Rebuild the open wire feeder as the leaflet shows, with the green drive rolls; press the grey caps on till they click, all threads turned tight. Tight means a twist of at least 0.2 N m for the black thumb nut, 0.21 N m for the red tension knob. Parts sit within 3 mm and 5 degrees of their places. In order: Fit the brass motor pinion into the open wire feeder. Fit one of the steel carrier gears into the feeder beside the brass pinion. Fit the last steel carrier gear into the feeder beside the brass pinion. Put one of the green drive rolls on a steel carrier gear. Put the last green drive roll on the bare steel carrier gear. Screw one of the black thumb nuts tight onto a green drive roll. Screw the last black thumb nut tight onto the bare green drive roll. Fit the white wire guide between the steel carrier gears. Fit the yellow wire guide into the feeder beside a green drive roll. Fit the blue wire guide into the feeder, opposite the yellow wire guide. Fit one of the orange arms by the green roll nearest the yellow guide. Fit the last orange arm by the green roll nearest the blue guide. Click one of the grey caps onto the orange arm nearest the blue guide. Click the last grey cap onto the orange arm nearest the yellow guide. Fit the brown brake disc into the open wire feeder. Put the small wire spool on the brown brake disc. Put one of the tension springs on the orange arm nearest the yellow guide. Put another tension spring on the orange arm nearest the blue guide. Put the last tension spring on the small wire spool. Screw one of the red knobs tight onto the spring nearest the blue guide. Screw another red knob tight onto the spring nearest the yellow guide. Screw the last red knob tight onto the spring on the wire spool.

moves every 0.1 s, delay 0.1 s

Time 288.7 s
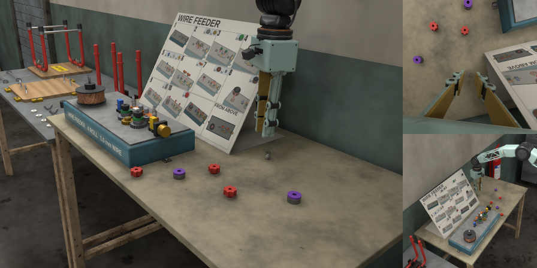C523 R547603500498600499472501596034e463475431

R505522504
R501514502
R499505501
hold
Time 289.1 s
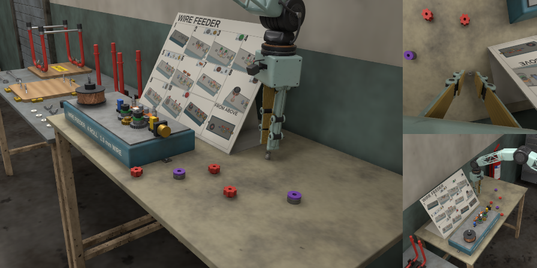C523 R548608501499600499472500596034e464479432

hold
hold
R500505501
R500510501
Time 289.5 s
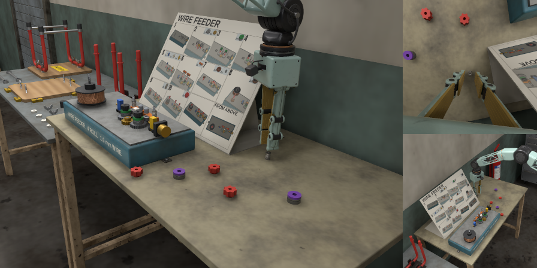C523 R548608501500600500472500596034e464478432

R500517500
R500518500
R500516500
R500511500
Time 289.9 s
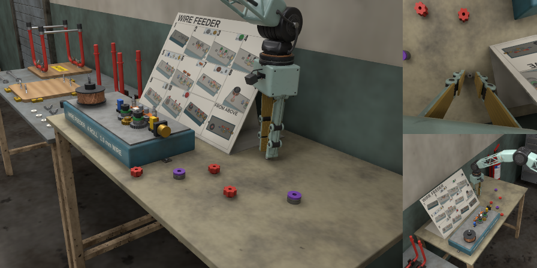C523 R548616501500600499472501596034e465482433

R500504500
hold
hold
R500500500500501500466
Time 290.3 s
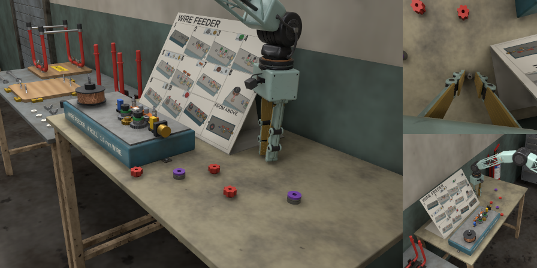C523 R548617501500600500472500596034e465483433

hold
hold
hold
hold
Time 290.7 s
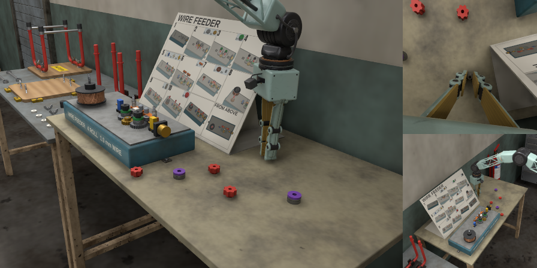C523 R548617501500600500473500596015e465483433

hold
hold
hold
R500493500
R500484500
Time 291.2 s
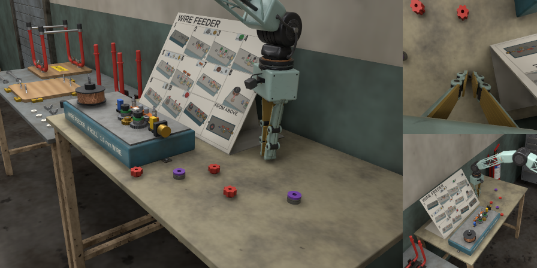C523 R548616501500600500473500596014e465482433

R498470500500499500500
R495460501500498500500
R489451502500496500500
R483447504499494501500
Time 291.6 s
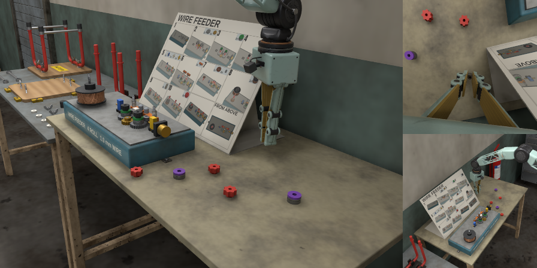C523 R546600502501600501470500595014e461470430

R474451506499492501500
R467456509499490501500
R460463512499488501500
R455469515499486502500
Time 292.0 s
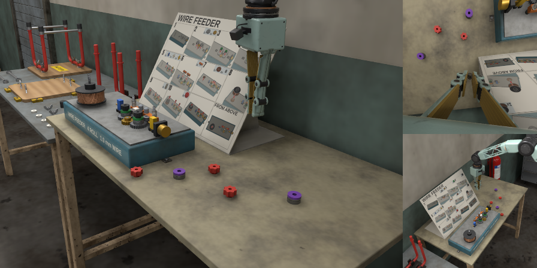C523 R532581505502600501457500590014e450452430

R452477517498486502500
R450482519499486502500
R448488522499486502500
R447492522499486502500
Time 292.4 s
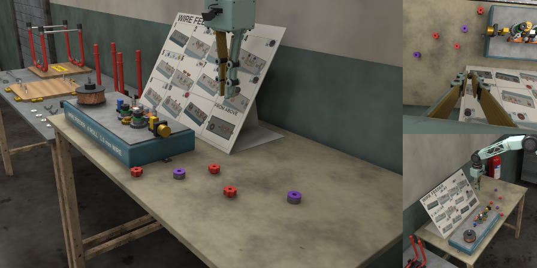C523 R511573512501600500439500579014e437441432

R448494524499487501500
R448496524500487501500
R449496525500487501500
R449497525500488502500
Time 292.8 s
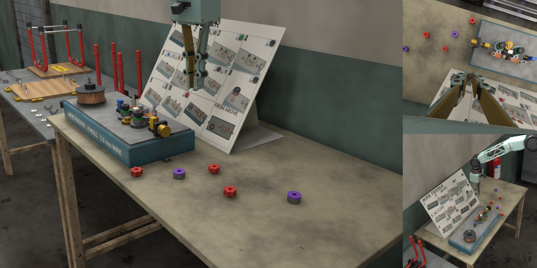C523 R489571522502600500425501566014e424434437

R449497526500489502500
R450496526500489502500
R450496526500489501500
R450497527500489501500
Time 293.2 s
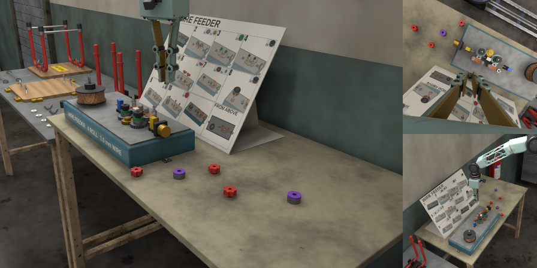C523 R468569532501600500415501553014e412431442

R450497528500489501500
R451496529500489501500
R451496529500490501500
R451496529501491501500
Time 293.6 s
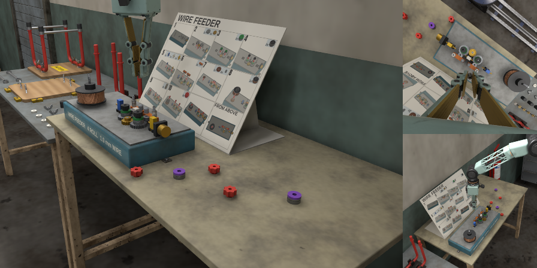C523 R446568544501600499408501539014e400431448

R451497529501491501500
R452497529501490501500
R452497529500490501500
R452497529500491501500
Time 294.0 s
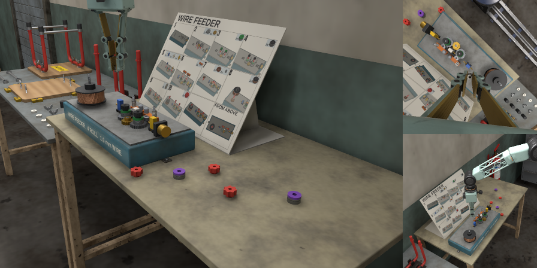C523 R426566556501600499403501525014e389433455

R454498529501492501500
R457499527501492501500
R465504523501494501500
R473509518501495501500
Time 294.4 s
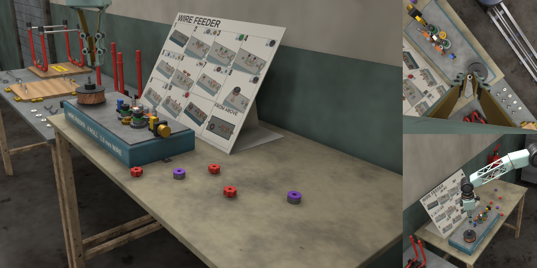C523 R407566566501600499401501514014e379437461

R485510510
R493508504
R498505501501500501500
hold
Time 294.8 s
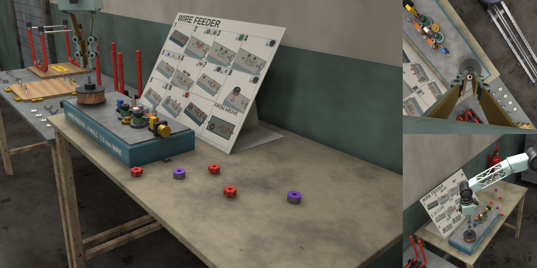C523 R403570569501600500401501512014e377440463

hold
hold
R500503500
R500506500
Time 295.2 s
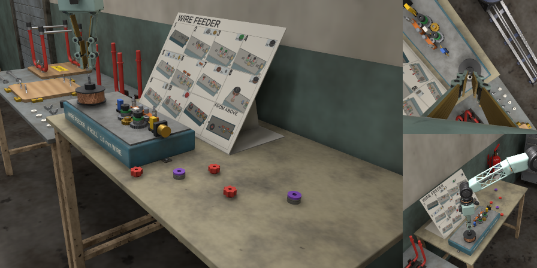C523 R403570569500600500401500512014e377440463

R500509500
R500509500
R500507500
R500504500
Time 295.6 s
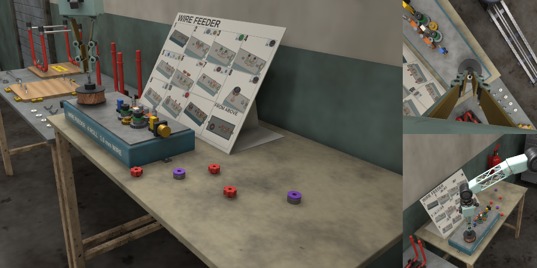C523 R403574569500600500401500512014e378441464

hold
hold
hold
R500504500
R500510500
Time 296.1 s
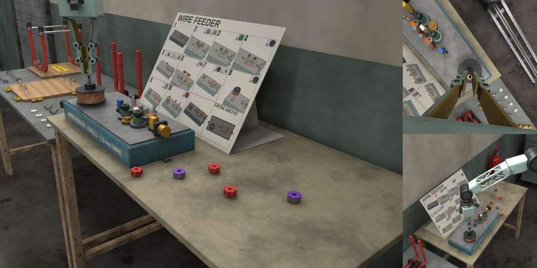C523 R403574569500600500401500512014e378442464

R500515500
R500515500
R500512500
R500508500
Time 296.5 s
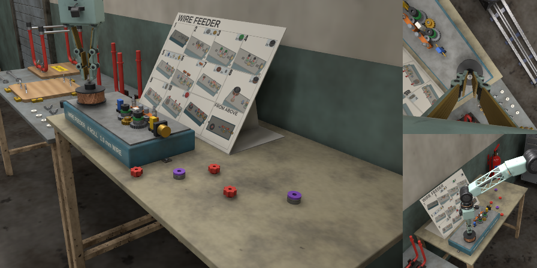C523 R403580569500600500401500512014e378444466

hold
hold
hold
R500500500500500500514
hold
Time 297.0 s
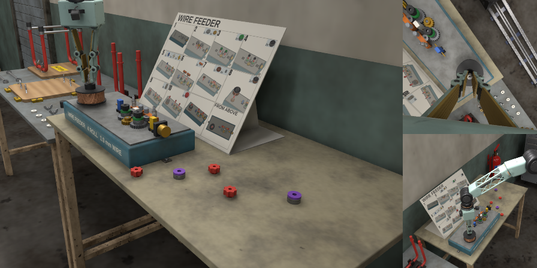C523 R403581569500600500401500512014e378444466

hold
hold
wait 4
R500496500
R501489499
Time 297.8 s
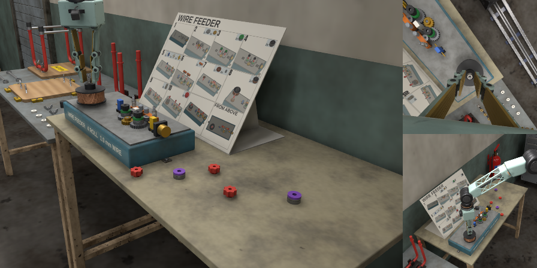C523 R403581569500600500401500512029e378444466

R502478496500498500500
R503468490500495500500
R507466479500491500500
R512473466500486501500
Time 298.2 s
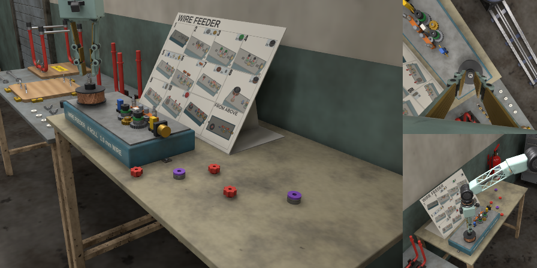C523 R405569565501600501400501505029e378436460

R518487457499483501500
R521500451499482500500
R523510450499482500520
R524515450498483500500
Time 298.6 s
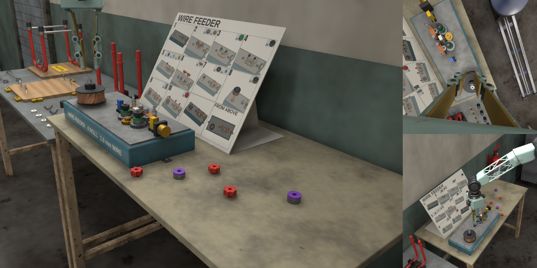C523 R412567548500600502402501482029e383422447

R525517452498484500500
R525517452498485500500
R525517453498486500500
R526517453498487500500
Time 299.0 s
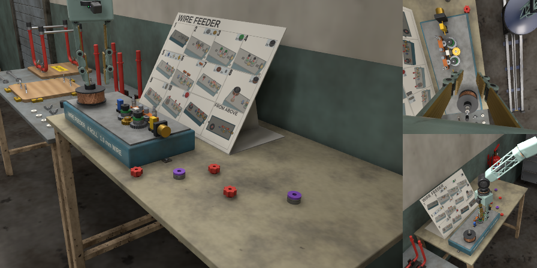C523 R424575526500600502410500457049e390417439

R527517453498487500500
R527517453499487499500
R527518454499488499500
R527517454498488499500
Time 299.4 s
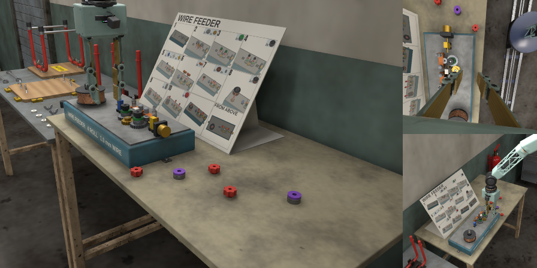C523 R435582508500600502418501443049e398414432

R528517454498489500500
R528518454499489500500
R528518454499489499500
R528519456499490499500
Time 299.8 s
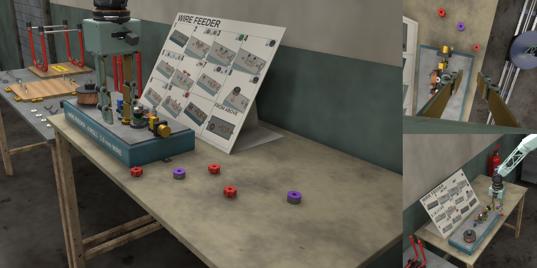C523 R447589489499600502429500429049e408413425

R525521460498491499500
R521524468498493499500
R513527479498495499500
R506528491499498499500
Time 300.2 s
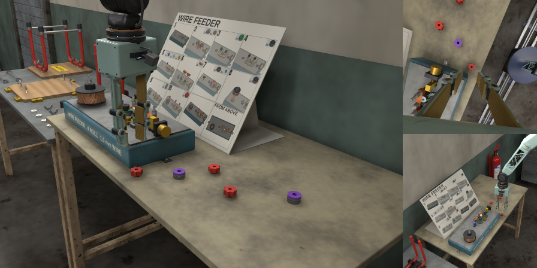C523 R457599474499600501438500421049e418417422

R501525498
R499517500
R499508500
R500504500
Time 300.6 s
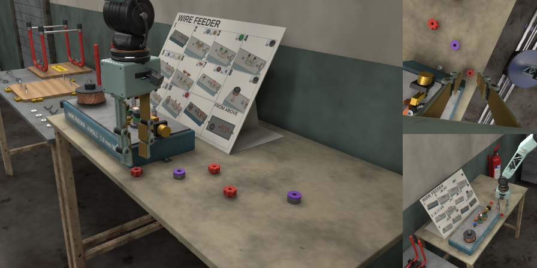C523 R458608473499600500439500421049e421421426

hold
hold
hold
R500504500
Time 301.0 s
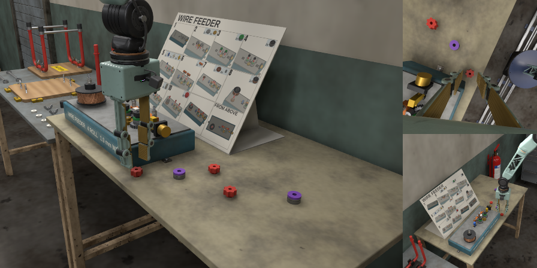C523 R458608473500600500439500421049e421422426

R500509500
R500516500
R500518500
R500516500
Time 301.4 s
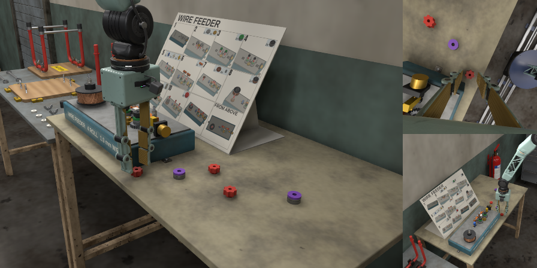C523 R458614473500600500439500421049e423425429

R500510500
hold
hold
R500500500
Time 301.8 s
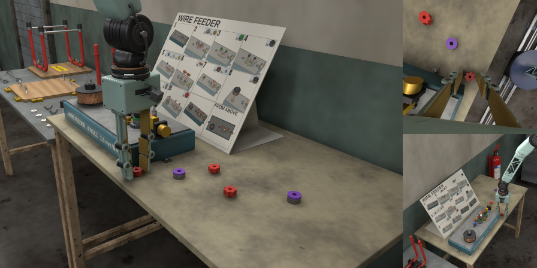C523 R458616473500600500439500421049e424427430

hold
R500501500500500500460
R500500500500500500460
R500500500500500500460
R500500500500500500460
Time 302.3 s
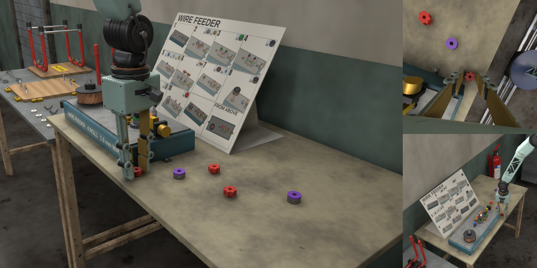C523 R458617473500600500439500421030e424427430

R500500500500500500470
hold
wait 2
R500493500
R500484501
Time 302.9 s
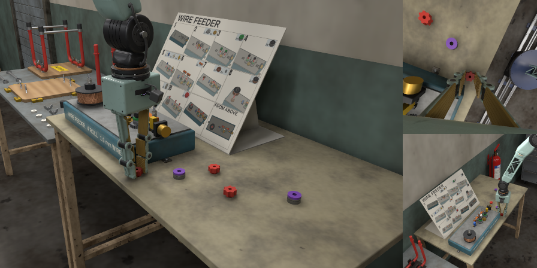C523 R458616473500600500439500421029e424427430

R500470502500499500500
R499459505500497500500
R498451510499494501500
R497449517499491501500
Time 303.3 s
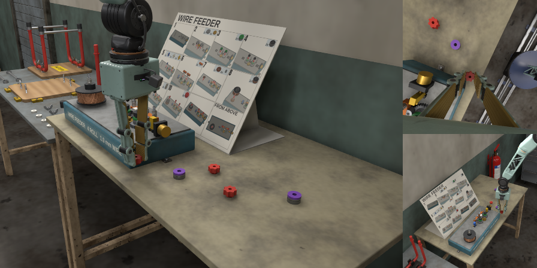C523 R457602474500600501442501419029e417417423

R496453526499487501500
R495459533499483500500
R494469537499481500500
R494479538500481501500
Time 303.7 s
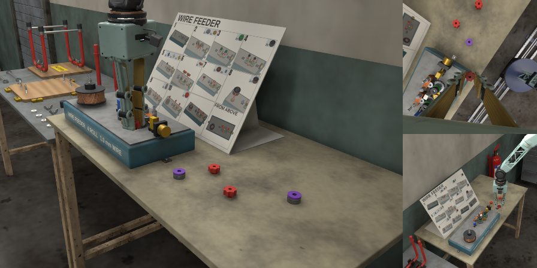C523 R455583485501600500460500409029e409411422

R494487538501480501500
R494492538501480500500
R494496538501480500500
R494498538501480500500
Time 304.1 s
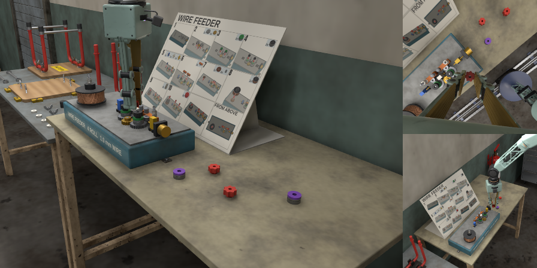C523 R452578501500600499488499401029e406415429

R494499538501481500500
R494499537501481500500
R494499537502481500500
R494499537502480500500
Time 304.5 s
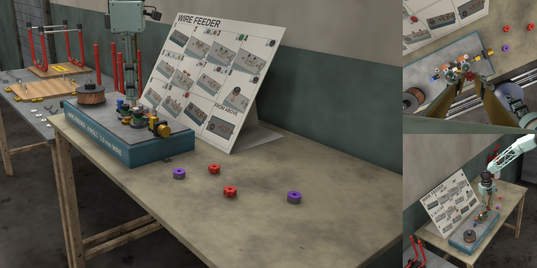C523 R450577517500600498517498401029e404421437

R494499537502480500500
R494499537501481500500
R494500535501482500500
R495502534502483500500
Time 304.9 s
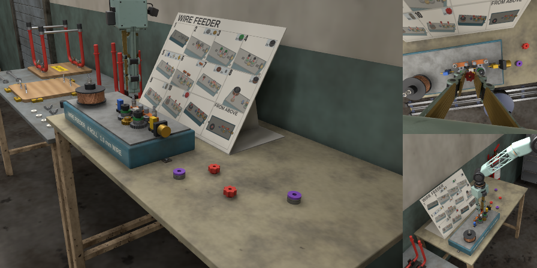C523 R446576534500600498547499412029e402429446

R495506528502485500500
R496509522502489500500
R498510513501493500500
R499509506501497500500
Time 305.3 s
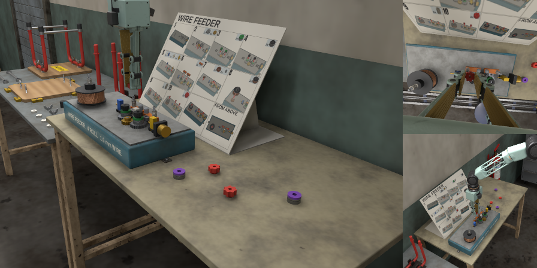C523 R445579543500600499561499421029e402436452

R500506501
R500502500
R500499500501500500500
hold
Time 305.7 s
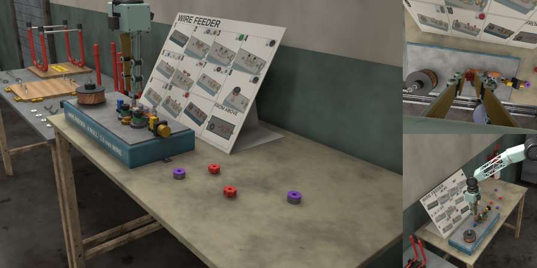C523 R445581544500600500562500421029e402436452

hold
R500505500
R500509500
R500513500
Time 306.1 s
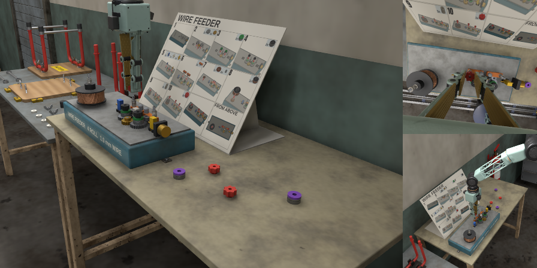C523 R445582544500600500562500422029e402437452

R500512500
R500510500
R500507500
hold
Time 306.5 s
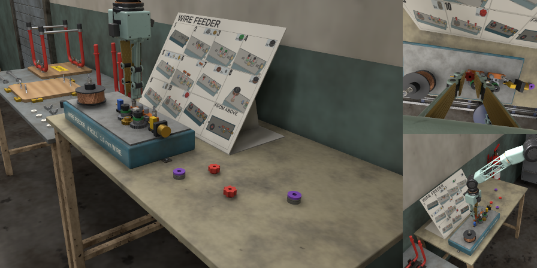C523 R445586544500600500562500422029e403439454

hold
R500503500500517500500
R500503500500534500500
R500503500500541500500
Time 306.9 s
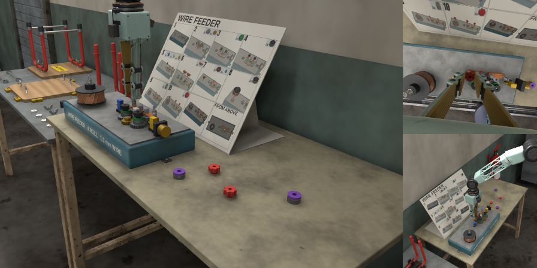C523 R444586544500600500548500412029e403439454

R500503500500542500500
R500503500500542500500
R500503500500542500500
R500503500500542500500
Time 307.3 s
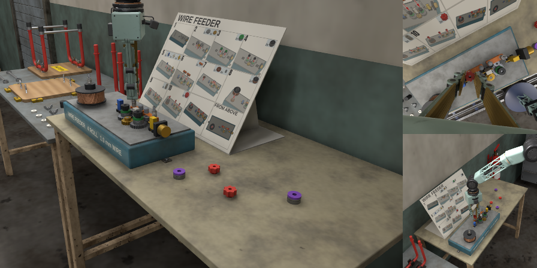C523 R444586544500600500490500401029e403439454

R500503500500542500500
R500503500500542500500
R500503500500542500500
R500503500500542500500
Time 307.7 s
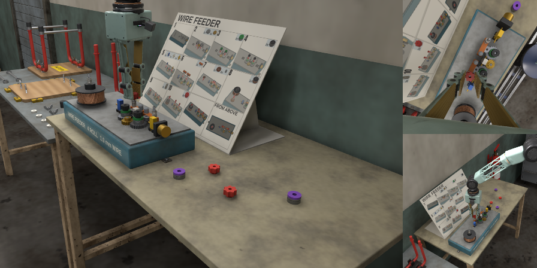C523 R445586544500600500429500430029e403439454

R500503500500542500500
R500503500500542500500
R500503500500542500500
R500503499500542500500
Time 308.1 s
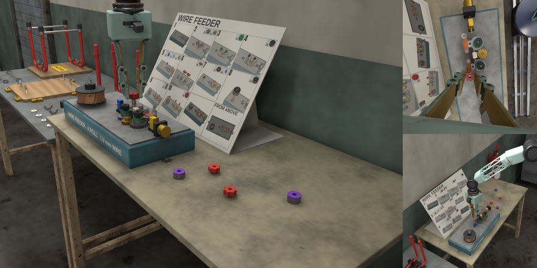C523 R445586544500600500403500476029e403439454

R500503499500542500500
R500503500500542500500
R500503500500542500500
R500502500500542500500
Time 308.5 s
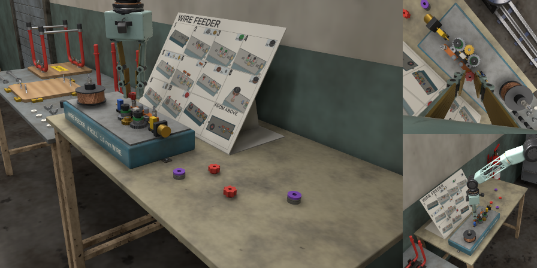C523 R445586544500600500407500537029e403439454

R500502500500542500500
R500502500500542500500
R500502500500542500500
R500502500500542500500
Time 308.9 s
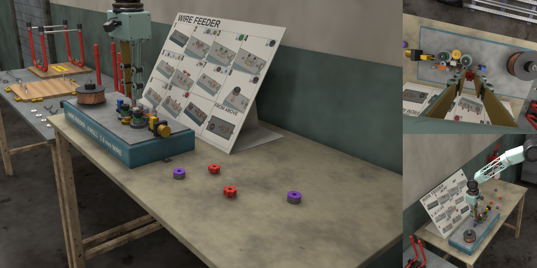C523 R445586544500600500445500584029e403439454

R499502500500542500500
R499502500500542500500
R499502500500542500500
R500502500500542500500
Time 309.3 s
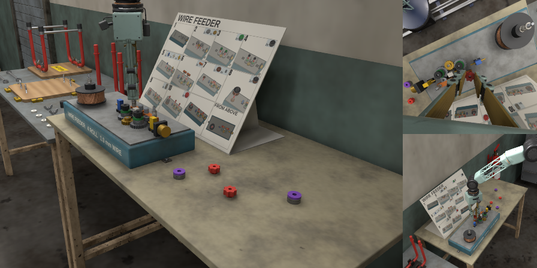C523 R445587544500600500503500600029e402439454

R500502500500542500500
R500502500500542500500
R499502500500542500500
R499502500500542500500
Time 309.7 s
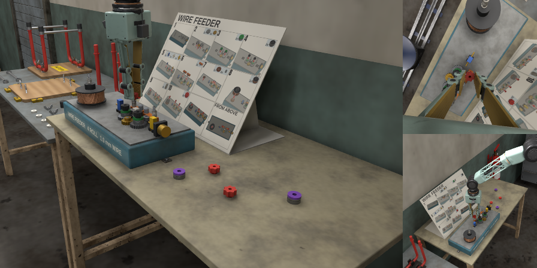C523 R445587544501600500560500580029e402439454

R500502500500542500500
R500502500500542500500
R500502500500542500500
R500502500500542500500
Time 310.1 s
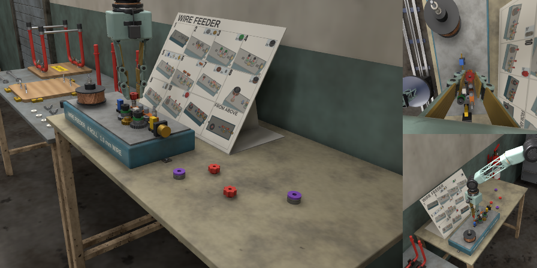C523 R445587544500600500595500530029e402439454

R500502500501542500500
R500502500501531500500
R500502501500515500500
hold
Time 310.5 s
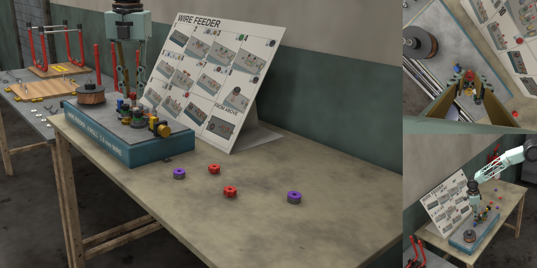C523 R445587544500600500598500481029e403439454

hold
R500502500501500500510
R500502500500497500509
R500502500500492500500
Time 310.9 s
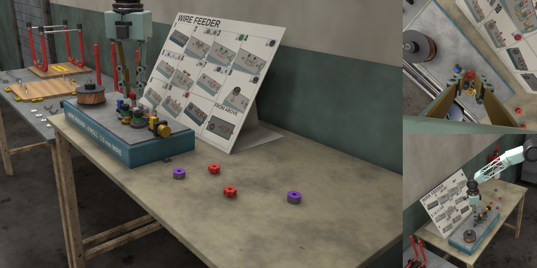C523 R445587544500600500598500480029e403439454

R500502501500479500500
R500499500500466500500
R500499500500460500500
R500500500500459500500
